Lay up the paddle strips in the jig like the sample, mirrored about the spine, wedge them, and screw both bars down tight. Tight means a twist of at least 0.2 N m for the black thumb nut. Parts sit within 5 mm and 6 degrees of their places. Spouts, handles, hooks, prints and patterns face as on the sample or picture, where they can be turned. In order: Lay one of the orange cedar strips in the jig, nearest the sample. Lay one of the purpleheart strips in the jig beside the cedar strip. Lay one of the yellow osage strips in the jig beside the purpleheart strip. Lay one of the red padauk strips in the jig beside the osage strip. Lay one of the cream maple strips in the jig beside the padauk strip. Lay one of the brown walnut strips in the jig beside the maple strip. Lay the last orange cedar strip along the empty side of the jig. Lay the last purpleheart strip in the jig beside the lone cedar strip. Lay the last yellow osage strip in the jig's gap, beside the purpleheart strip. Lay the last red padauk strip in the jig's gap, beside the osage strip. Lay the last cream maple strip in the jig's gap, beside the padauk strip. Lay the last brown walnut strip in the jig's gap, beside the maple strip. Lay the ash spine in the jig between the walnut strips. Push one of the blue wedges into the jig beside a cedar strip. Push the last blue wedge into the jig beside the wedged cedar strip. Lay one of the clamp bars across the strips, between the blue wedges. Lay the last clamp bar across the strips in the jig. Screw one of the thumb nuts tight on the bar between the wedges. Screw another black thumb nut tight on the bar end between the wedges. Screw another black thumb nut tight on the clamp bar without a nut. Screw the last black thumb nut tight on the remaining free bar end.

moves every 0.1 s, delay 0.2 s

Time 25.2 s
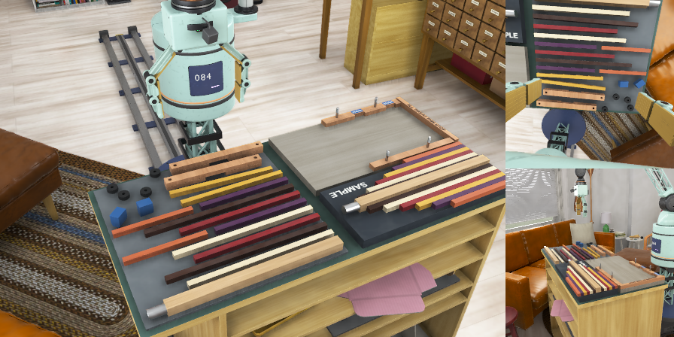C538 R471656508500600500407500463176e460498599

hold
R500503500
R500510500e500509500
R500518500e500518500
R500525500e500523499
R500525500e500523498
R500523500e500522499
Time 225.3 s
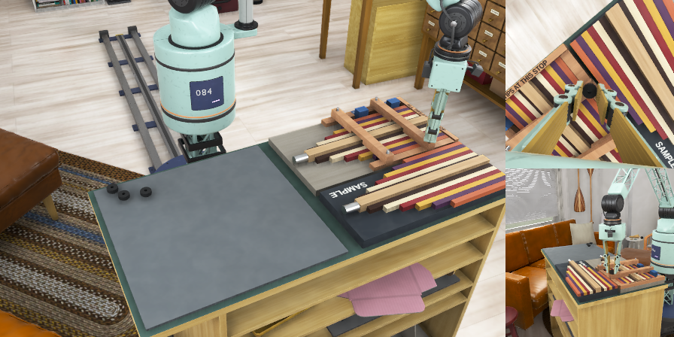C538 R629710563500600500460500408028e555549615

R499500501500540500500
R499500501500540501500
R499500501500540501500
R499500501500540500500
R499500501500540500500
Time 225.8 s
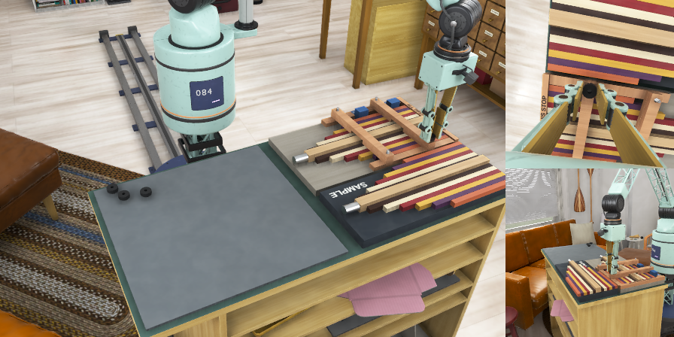C538 R629710563500600500408500460028e555549615

R499500501500540500500
R500500501500540500500
R500500501500540500500
R500500501500540500500
R500500501500540500500
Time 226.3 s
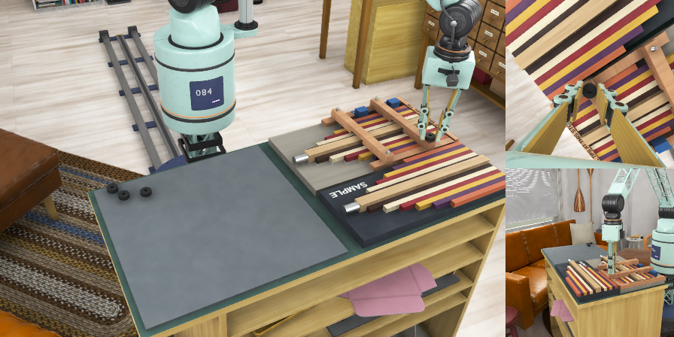C538 R629710563499600499406500534028e555549615

R500500501500540500500
R500500501500540500500
R500500501500540500500
R500500501500540500500
R500500501500540500500
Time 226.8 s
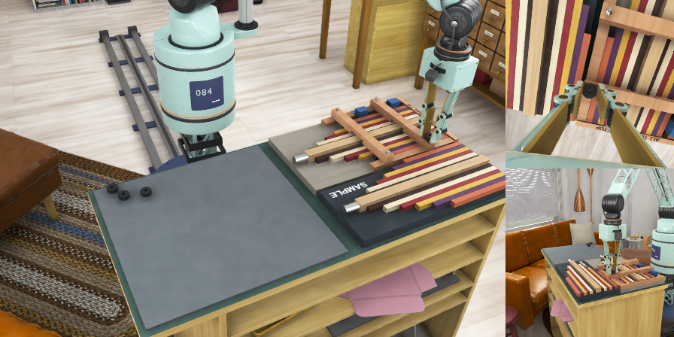C538 R629710564499600500454500589028e555549615

R500500501499540500500
R500500501499540500500
R500500501499537500510
R500500500500522500507
R500500500500504500500
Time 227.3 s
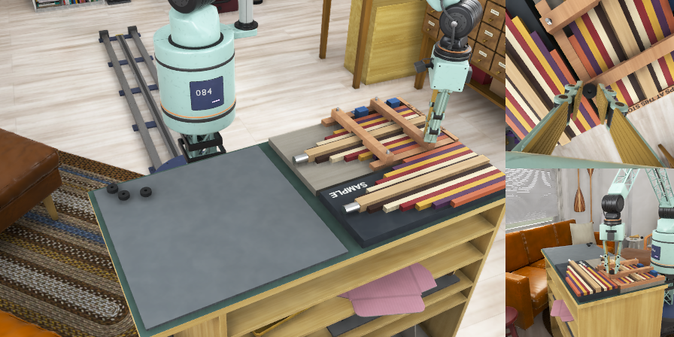C538 R629710564499600500527500596028e555549615

R500500500500483500500
R500500500500466500500
R500500500500459500500
R500500500500458500500
R500500500500459500500
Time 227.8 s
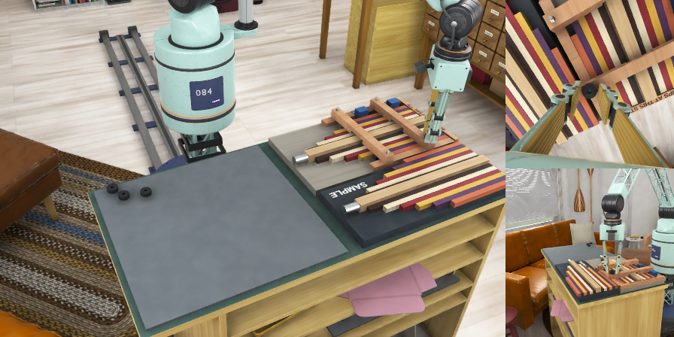C538 R628710564499600500507500600035e555549615

R500500500500459500500
R500500500500459500500
R500500500500459500500
R500500500501459500500
R501500500501459500500
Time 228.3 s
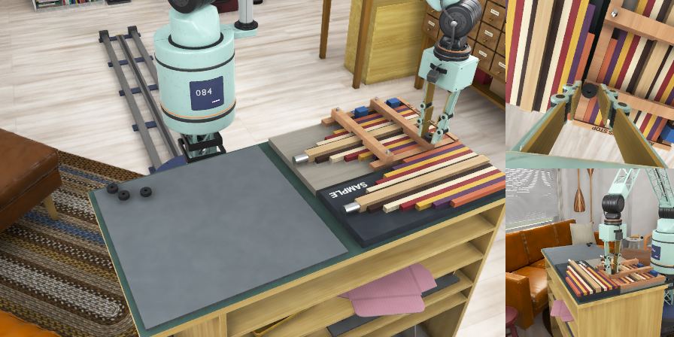C538 R628710564499600500435500576035e555549615

R500500500500459500500
R500500500500459500500
R500500500500459500500
R500500500500459500500
R500500500500459500500
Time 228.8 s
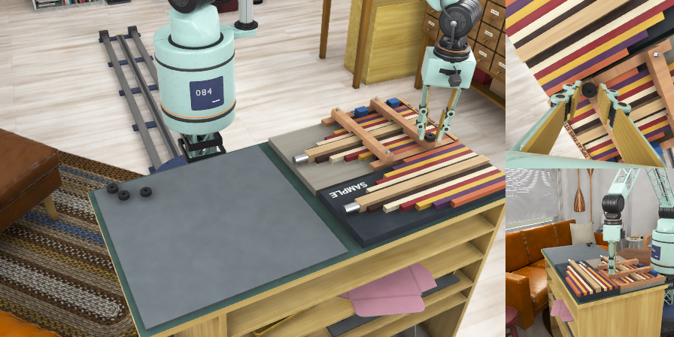C538 R629710564499600500400499509035e555549615

R500500500501459500500
R500501500501459500500
R500500500500459500500
R500500500500459500500
R500500500500460500500
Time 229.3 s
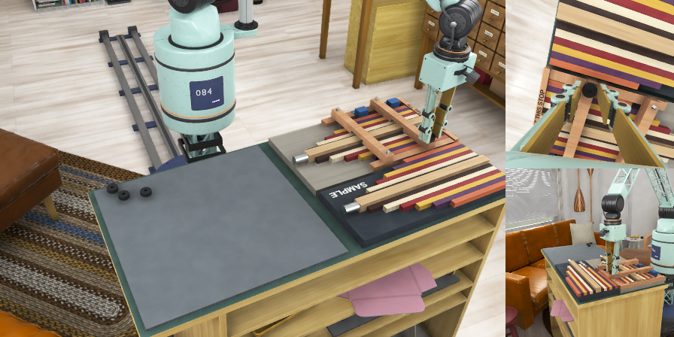C538 R629710564500600500422500437035e555549615

R500500500500460500500
R500499500500459500500
R500500500500459500500
R500501500500459500500
R500500500500459500500
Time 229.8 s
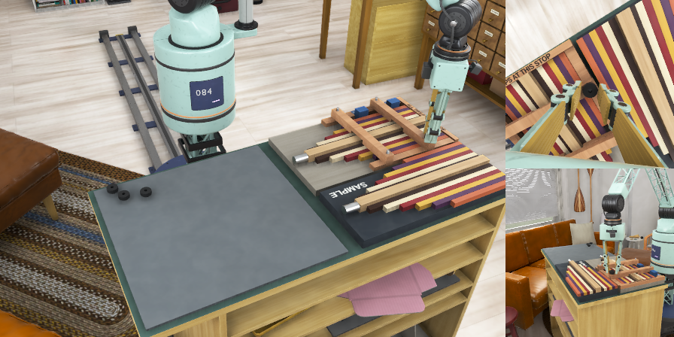C538 R629710564500600500488500401035e555549615

R500500500500459500500
R500500500500459500500
R500500500500459500500
R500500500500459501500
R500500500500459501500
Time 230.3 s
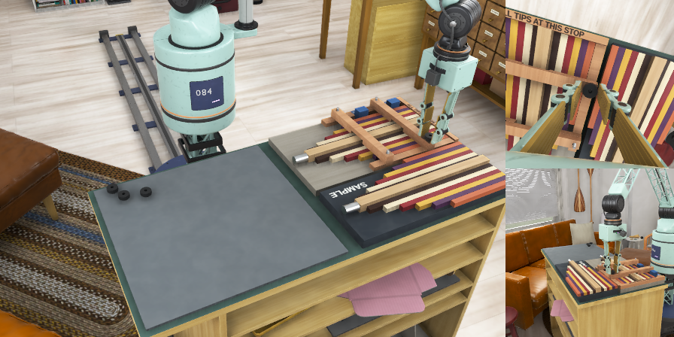C538 R629710564500600500561500421035e555549615

R500500500500459500500
R500500500501459500500
R500500500501459500500
R500501500500459500500
R500499500500459500500
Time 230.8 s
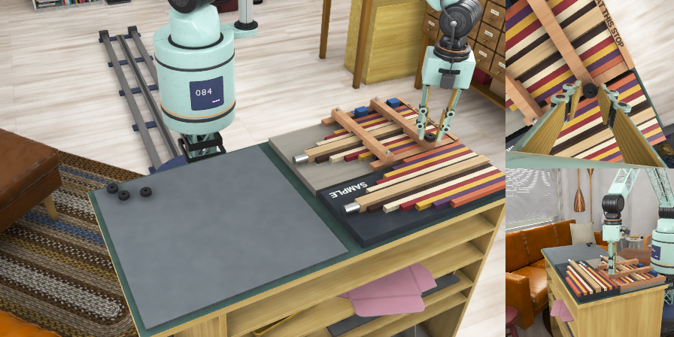C538 R629710564499600500599501486035e555549615

R500499500500459500500
R500500500500459500500
R500500500500464500485
R500500500500478500500
R500501500501492500500
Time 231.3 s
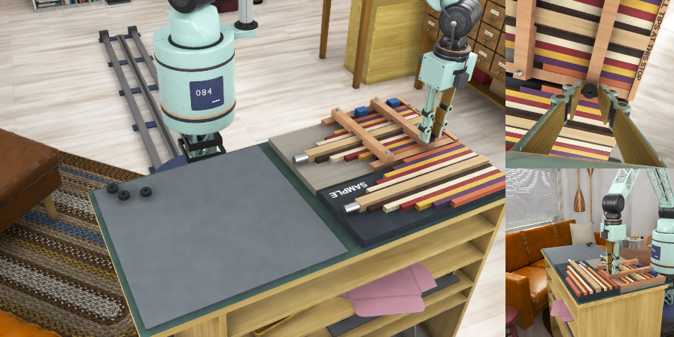C538 R629710564499600500581501558035e555549615

R500500500
hold
hold
hold
hold
R500500500500517500500
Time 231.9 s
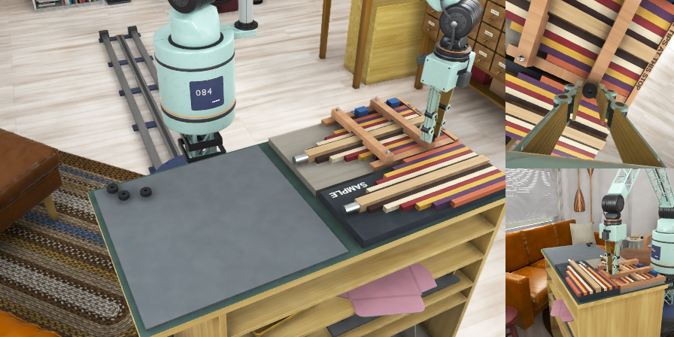C538 R629710564499600500573500568028e555549615

R500500500499534500500
R500500500499540500500
R500500500500540500500
R500500500500540500500
R500500500500540500500
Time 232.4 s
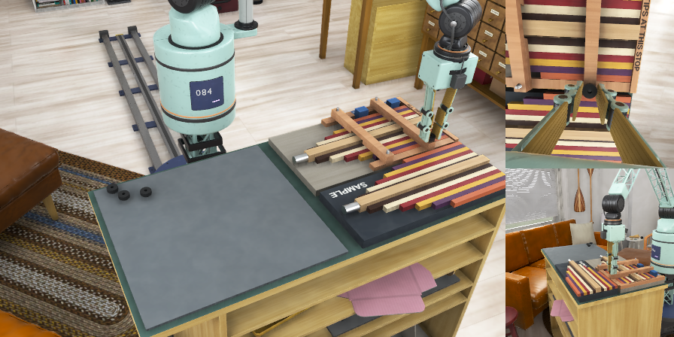C538 R629710564499600500596501528028e555549615

R500500500500540500500
R499500500500540500500
R499500500500540500500
R499500500499540500500
R499500500499540500500
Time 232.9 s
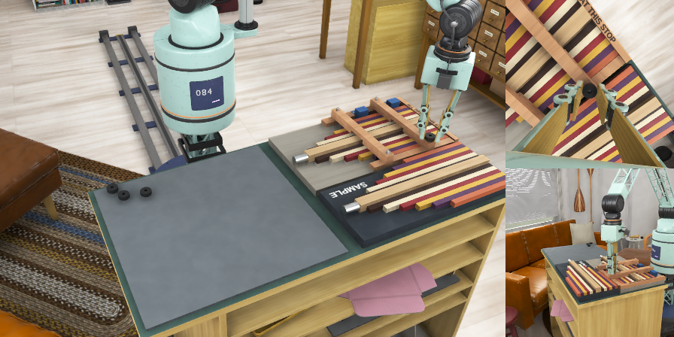C538 R629710564500600500589501455028e555549615

R499500500500540500500
R499500500500539500500
R499500500500530500500
R500500501500520500500
R500500500500516500500
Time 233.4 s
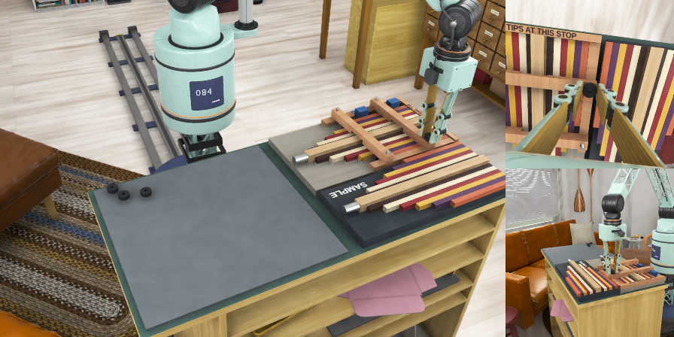C538 R629710564500600500538500407028e555549615

R500500500500515500500
R500500500500495500500
hold
hold
hold
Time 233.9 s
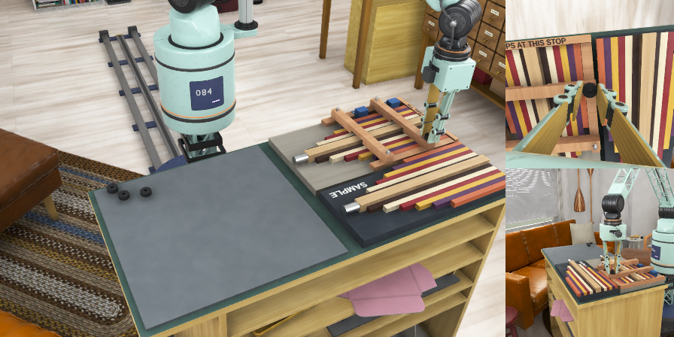C538 R629710564500600500526500403028e555549615

hold
R500500500500507500500
R500500500500513500500
R500500500500511500500
R500500500500505500500
hold
